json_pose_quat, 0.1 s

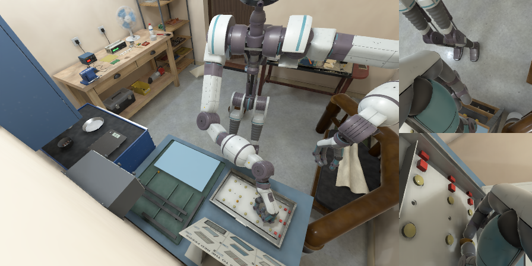R 697 222 13, 40 -27 -88, 65 75 6, 0, tips 22 44 133, 27 70 135, 9 56 79. L 416 460 203, 39 24 -89, 67 58 45, 25, tips 22 -36 153, 30 -81 154, 6 -81 155. Base. Camera 1038 142 992, -59 -33 -74, -38 92 -10
{"right": {"position": [0.697, 0.222, 0.013], "rotation": [0.243, 0.346, 0.904, -0.058], "gripper": 0.000, "thumb": [0.022, 0.044, 0.133], "index": [0.027, 0.070, 0.135], "middle": [0.009, 0.056, 0.079]}, "left": {"position": [0.416, 0.460, 0.203], "rotation": [0.130, 0.412, 0.880, 0.197], "gripper": 0.025, "thumb": [0.022, -0.036, 0.153], "index": [0.030, -0.081, 0.154], "middle": [0.006, -0.081, 0.155]}, "base": [0.000, 0.000, 0.000]}

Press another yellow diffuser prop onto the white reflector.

{"right": {"position": [0.698, 0.222, 0.016], "rotation": [0.245, 0.346, 0.904, -0.061], "thumb": [0.026, 0.053, 0.129], "index": [0.029, 0.061, 0.131]}, "left": {"position": [0.417, 0.460, 0.204], "rotation": [0.131, 0.412, 0.880, 0.197], "thumb": [0.022, -0.035, 0.153], "index": [0.029, -0.081, 0.154]}}
